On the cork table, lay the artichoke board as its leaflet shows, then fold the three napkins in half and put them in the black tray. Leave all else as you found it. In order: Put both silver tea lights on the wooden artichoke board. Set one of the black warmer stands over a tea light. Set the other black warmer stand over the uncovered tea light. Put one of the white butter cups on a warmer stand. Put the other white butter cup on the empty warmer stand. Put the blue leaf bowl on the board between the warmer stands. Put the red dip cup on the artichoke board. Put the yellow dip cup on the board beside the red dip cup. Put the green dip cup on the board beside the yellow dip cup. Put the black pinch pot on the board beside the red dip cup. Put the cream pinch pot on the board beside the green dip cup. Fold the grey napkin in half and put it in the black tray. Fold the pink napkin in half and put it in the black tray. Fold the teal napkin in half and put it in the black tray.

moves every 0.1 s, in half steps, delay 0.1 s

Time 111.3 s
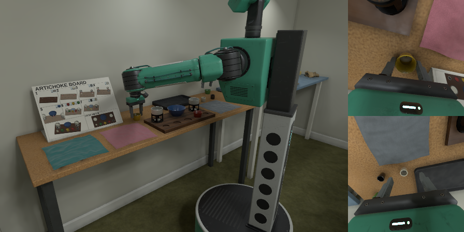C520 R562595673491599511420500440074e658535679 L441623584500600500425500433057e456547494

R527504597507502505500
R527504597507502503500
R527504597507504503500
R527502597507504505500
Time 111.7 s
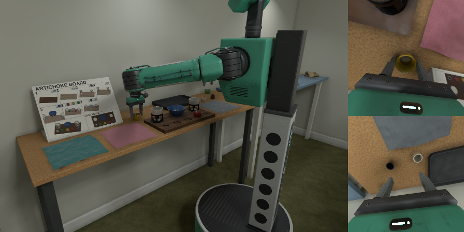C520 R568596694489598515419500441074e666534676 L441623584500600500425500433057e456547494

R525504595507502505503
R527504597507502503500e502494502
R527504595e494494503
R527502597505502503500
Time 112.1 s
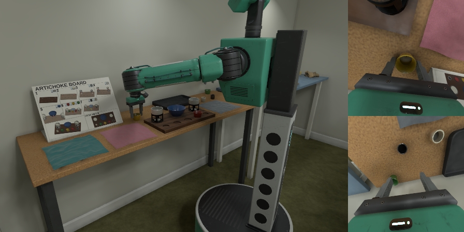C520 R573597715486597519418500443077e669533675 L441623584500600500425500433057e456547494

R527506595
R524518589
R516532578
R504548554502500500500
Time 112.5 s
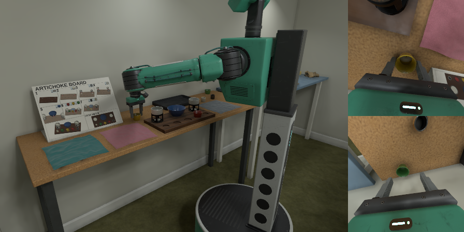C520 R578600735485597520418499443077e667533676 L441623584500600500425500433057e456547494

R496556529
R494552511
R495536505
R498518500
